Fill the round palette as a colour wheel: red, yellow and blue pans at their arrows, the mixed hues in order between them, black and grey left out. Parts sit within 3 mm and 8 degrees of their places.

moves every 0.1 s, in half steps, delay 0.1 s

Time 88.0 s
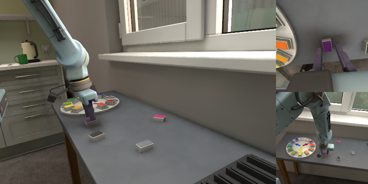C513 R459554398511599506554499416032e412434390

R501514497
R501508497
hold
hold
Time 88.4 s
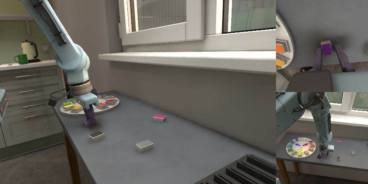C513 R460556398511599506554499416032e413436389

R500500500
hold
R500500500500500500489
hold
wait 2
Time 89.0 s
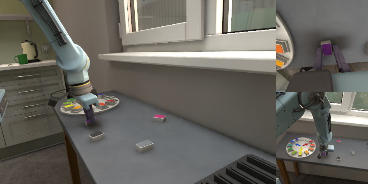C513 R460556398511599506554499416023e413436389

R500498500500500500496
R500482500
R501464502
R501456510e477472501
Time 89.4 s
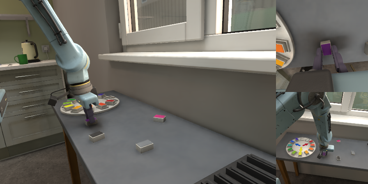C513 R460554398511599506554499416023e411433389

R502458525500498500500e482474508
R503468552500496500500
R506480578500494500500
R508492597500492500500
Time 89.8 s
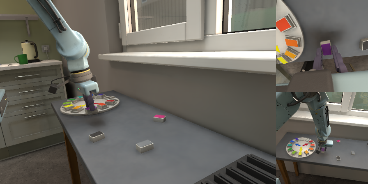C513 R460546406511599507556499417023e409428396

R507498601500492500500
R508500605500492500500
R509500607500494500500
R507502607500494500500
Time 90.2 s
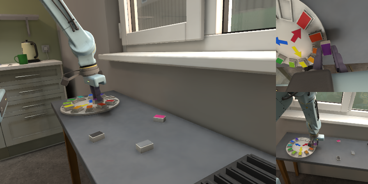C513 R462545428511599507560499420023e412429411

R507504607500492500500
R507506607500492500500
R507508601500494500500
R507508588500494500500
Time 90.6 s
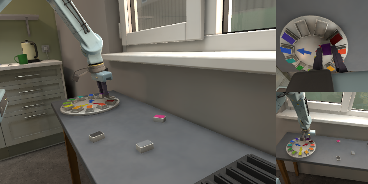C513 R464546451510599508565499424023e415432426

R505508570500494500500
R505506545
R501504521
R500502506
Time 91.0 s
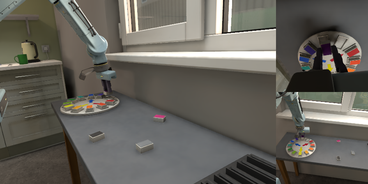C513 R465548464510599508567499426023e416434433

hold
R500500500
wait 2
R500508500
R500516500
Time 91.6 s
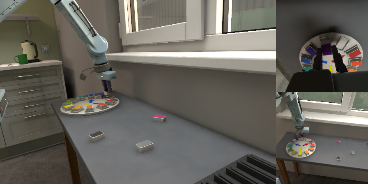C513 R465548465510599508567499426023e416435433

R500520500
R500518500
R500514500
R500510500
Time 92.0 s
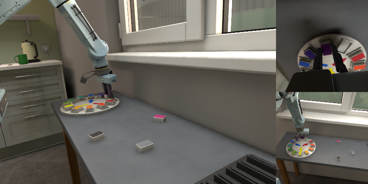C513 R465552465510599508567499426023e418437434

R500506500
R500504500
hold
hold
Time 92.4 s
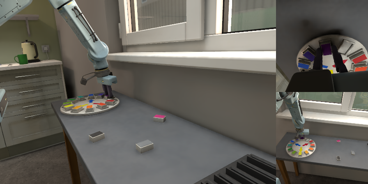C513 R465553465510599508567499426023e418438435

R500500500500500500521
hold
hold
hold
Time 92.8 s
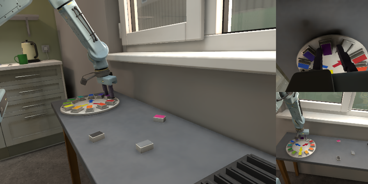C513 R465553465510599508567499426044e418438435

R500498500
R498484501
R499470503
R501466497
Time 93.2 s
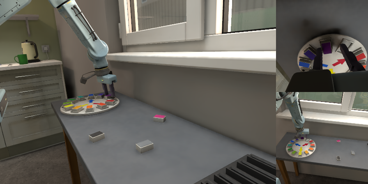C513 R465550465510599508567499426044e417436434

R509474489500498500500
R521484469501496497500
R534494452503494497500
R547498433505490496500
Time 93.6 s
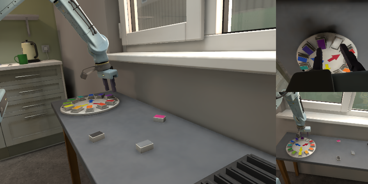C513 R469546459511599509569499428044e417434428

R557500419507488496500
R562500411506488494500
R561500412506488494500
R562498415506486494500
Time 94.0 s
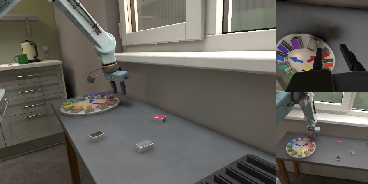C513 R482546441514598514575499434044e420439410

R562500411507488496500
R562500411507488496500
R561500413507488496500
R561502413506488494500
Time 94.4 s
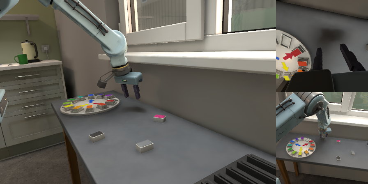C513 R495546422516597520581499442044e423449393

R561508413506488494500
R562512415507488496500
R558514417507488496500
R549516428507490496500
